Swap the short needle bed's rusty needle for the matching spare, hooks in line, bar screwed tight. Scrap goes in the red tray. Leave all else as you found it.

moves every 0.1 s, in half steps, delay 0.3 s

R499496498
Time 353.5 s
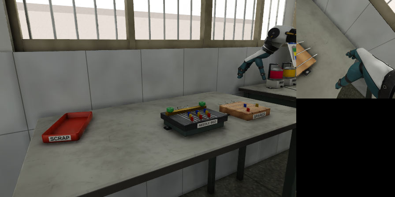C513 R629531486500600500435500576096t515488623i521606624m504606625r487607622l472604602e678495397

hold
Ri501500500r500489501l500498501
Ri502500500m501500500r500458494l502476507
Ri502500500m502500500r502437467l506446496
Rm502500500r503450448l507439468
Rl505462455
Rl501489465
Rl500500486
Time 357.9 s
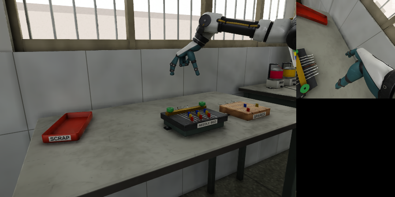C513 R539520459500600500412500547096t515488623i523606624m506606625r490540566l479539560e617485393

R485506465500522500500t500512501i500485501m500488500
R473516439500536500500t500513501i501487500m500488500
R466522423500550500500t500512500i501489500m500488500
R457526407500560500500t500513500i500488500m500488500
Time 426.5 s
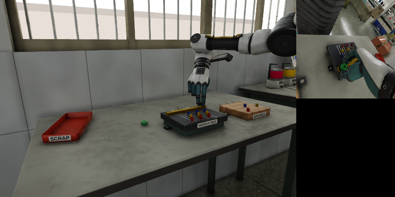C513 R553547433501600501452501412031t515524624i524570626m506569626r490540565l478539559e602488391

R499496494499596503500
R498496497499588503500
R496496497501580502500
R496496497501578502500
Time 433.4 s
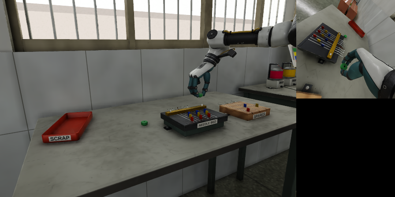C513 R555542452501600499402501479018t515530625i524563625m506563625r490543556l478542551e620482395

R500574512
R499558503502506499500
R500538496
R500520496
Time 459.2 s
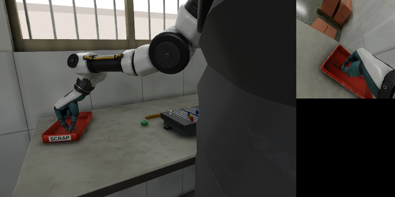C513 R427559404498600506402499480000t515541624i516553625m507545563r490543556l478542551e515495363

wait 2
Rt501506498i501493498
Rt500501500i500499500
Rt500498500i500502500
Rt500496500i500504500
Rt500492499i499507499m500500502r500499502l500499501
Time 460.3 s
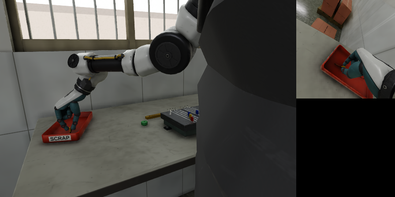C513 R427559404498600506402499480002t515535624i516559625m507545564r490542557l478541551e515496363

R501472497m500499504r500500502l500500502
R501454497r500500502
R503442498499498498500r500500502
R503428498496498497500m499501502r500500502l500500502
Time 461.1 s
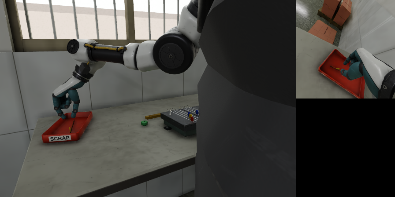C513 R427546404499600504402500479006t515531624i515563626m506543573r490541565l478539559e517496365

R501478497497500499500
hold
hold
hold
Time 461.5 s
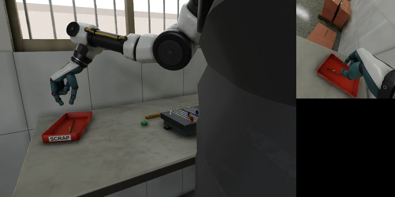C513 R427535404500600501402500480006t515531624i515563626m506543574r490540566l479539559e518494368

hold
B499499498
B496496489
B490491477
B485485463
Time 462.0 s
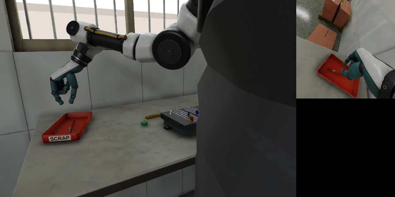C513 R428535404500600500402500480006t515531624i515563626m506543574r490540566l479539559e517493369

B480480452
B475476442
B471474434
B469473429
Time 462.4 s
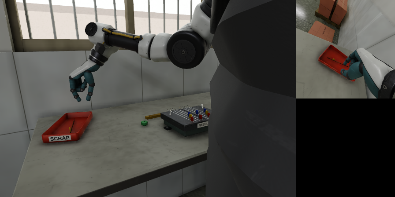C513 R443535417500600500401500487006t515532624i515563626m506543574r490540566l479539559e528493373

B468471425
B467471424
B468472427
B469473430
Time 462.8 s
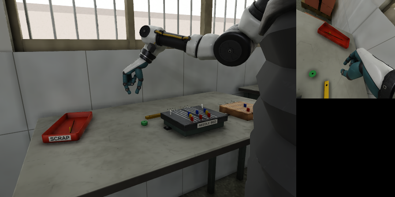C513 R482535440500600500400500505006t515532624i515563626m506543574r490540566l479539559e560493382

B474475438
B477478446
B481482455
B487488468
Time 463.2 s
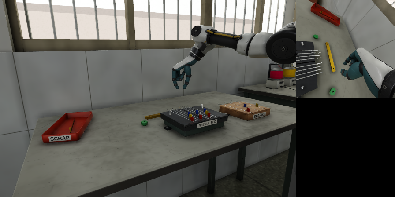C513 R541535459500600500404500529006t515532624i515563626m506543574r490540566l479539559e598493385

B493493481
hold
hold
hold
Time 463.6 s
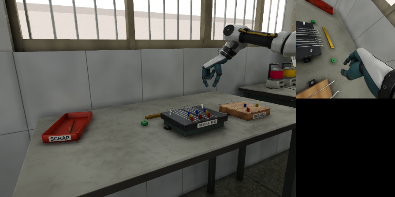C513 R572534463499600500408499540006t515532624i515563626m506543574r490540566l479539559e622493382

hold
hold
hold
hold
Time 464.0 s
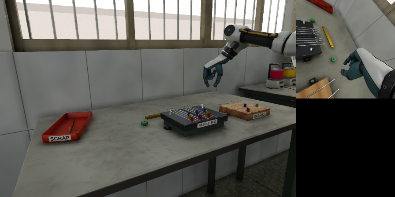C513 R572535463500600500409500541006t515532624i515563626m506543574r490540566l479539559e624493382

hold
hold
R513498490500492500500
R534502483500482500500
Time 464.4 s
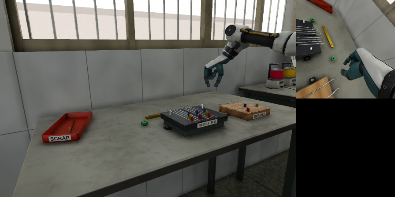C513 R573535463500600500409500541006t515532624i515563626m506543574r490540566l479539559e624493382

R561508473500470500500
R576510464500458500500
R588514457500450500500
R592514456500448500500
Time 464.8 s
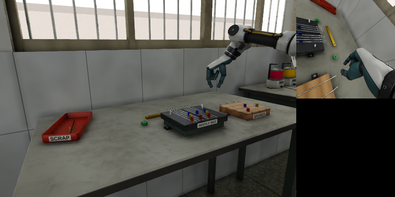C513 R577535462500600500406500533006t515532624i515563626m506543574r490540566l479539559e628493382

R594516455500448500500
R595516456500448500500
R589514459498450501500
R582512461498454501500
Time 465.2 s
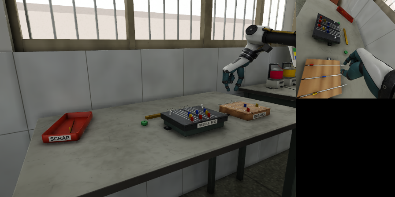C513 R592539455500600500400500505006t515532624i515563626m506543574r490540566l479539559e644492382

R563508469500464500500
R543506478499476498500
R520502487499488498500
R506498494
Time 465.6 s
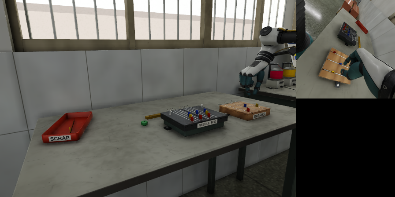C513 R612542446500600500406500467006t515532624i515563626m506543574r490540566l479539559e656487382

hold
hold
R503510498497506506500t500502500i500496499
R507526496492510511500t501506499i501492498m500500497r500501498l500500499
R507538496494508510500t500501500i500497500m500500499r500501500l500499500
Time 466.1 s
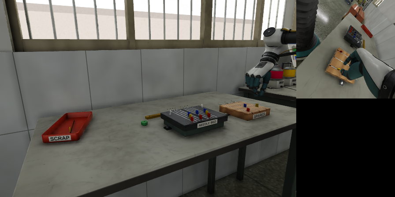C513 R616543445500600500409500460006t515532624i515563626m506543574r490540566l479539559e659486382

R501538497t500499501i500503501m500500501l500500501
R498532497i499504501m500500502r500500501l500500501
R498522497
R498510497
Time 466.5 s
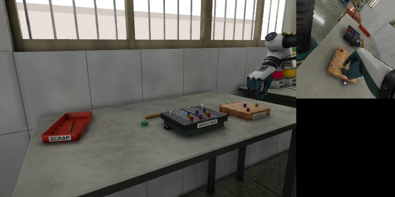C513 R617547444495600497407495464001t516535624i516557624m506543573r490540565l479539559e658486382

hold
hold
hold
Rt500507500i501495500
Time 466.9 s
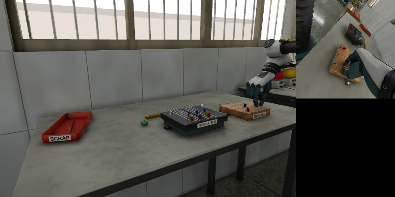C513 R617554444494600497407494464004t515533625i515561625m506543575r490541566l479539560e654488382

hold
Rt500507500i501495500
Rt500506499i501495500
Ri500495500
Ri500497499
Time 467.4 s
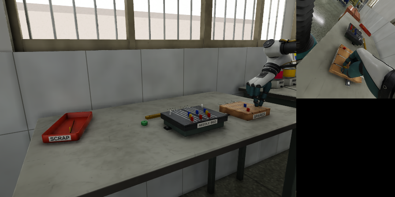C513 R617554444494600497407494464000t515537625i516557626m506543575r490541566l479539560e654488382

Rt501507498i501494497m500500498r500500499l500500499
Rt501511496i502490495m500500497r500500497l501500497
Rt501513495i501492496m500500497
Rt501512496m500500497r500500497l501501497
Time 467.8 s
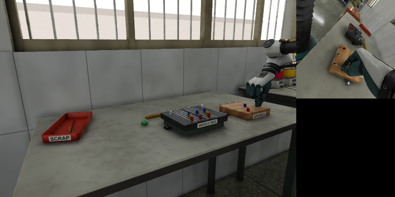C513 R617554444494600497407494464000t515540625i516555626m506543575r490541566l479539560e654488382

R500496500503500501500m500500497r500500497l501500497
R500494500508500502500t501509497i502489496m500500497l500500498
R500492500509500504500m500500497r500500497l500500498
R502490499506500503500
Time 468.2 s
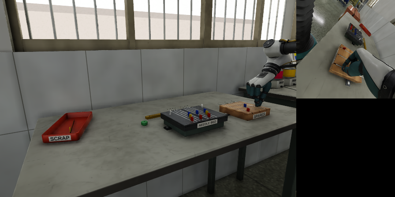C513 R617554444494600497407494464000t515542624i516555626m506543571r490541563l479539557e654488382

R502488499500500500500i502490496m500500497r500501497l500501498
R501486497495500496500
R501484493490500494500m500500497r500501498l500501498
R502484487488500495500
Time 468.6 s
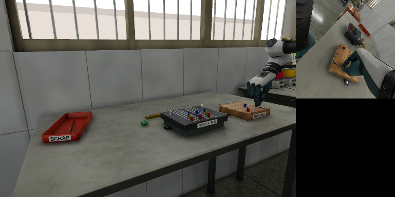C513 R617553445492600502407493464000t515542624i516555626m506544568r490540560l479540554e657488381

R508484482490500494500i501489496m500501498r499501498l500501499
R511482478490500494500
R512480473491500496500
R513478470491500496500
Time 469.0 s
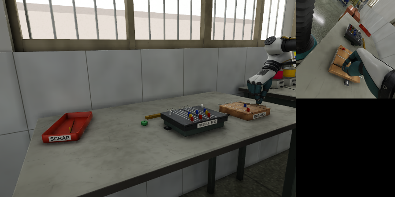C513 R617551444495600496407494464000t515542624i517555625m506544564r490541557l478541552e656487382

R515478469493500495500
R512474473
R508466482503500501500
R503456494509500504500
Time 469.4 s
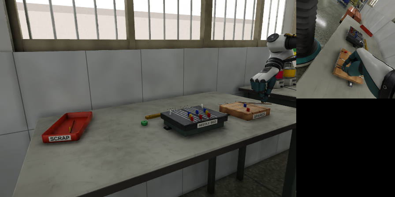C513 R620548439499599490407495464000t515542624i516555625m506545563r490542556l478542551e661486380

R497448502514500508500
R494444506518500511500
R494452506515500510500
R495464503511500508500
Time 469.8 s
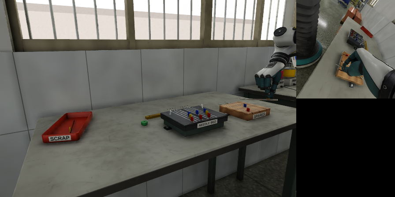C513 R622542436499600491407496464000t515542624i516555625m506545563r490542556l478542551e670481378

hold
R497492499
hold
R499496498
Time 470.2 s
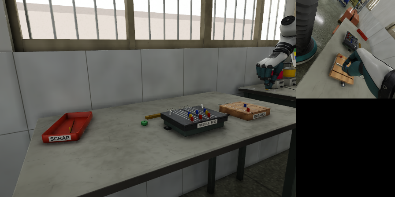C513 R621533438493600501407494464000t515542624i516555625m506545563r490542556l478542551e679472378

hold
B500501504
B501503516
B502506533
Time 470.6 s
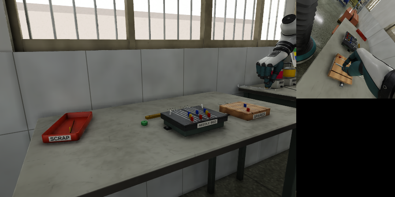C513 R621532438492600501407493464000t515542624i516555625m506545563r490542556l478542551e679471379

B503508549
B503511560
B503512566
B503512566
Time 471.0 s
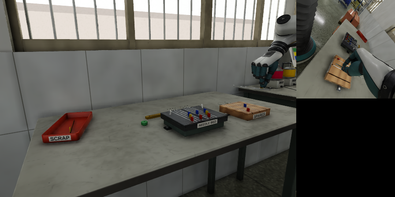C513 R613532438492600501409493459000t515542624i516555625m506545563r490542556l478542551e674471382

B503511562
B503509551
B502506537
B501503519
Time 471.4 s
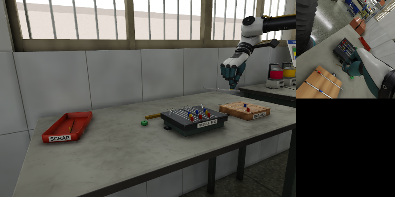C513 R580532436492600499418493443000t515542624i516555625m506545563r490542556l478542551e652471393

hold
hold
hold
hold
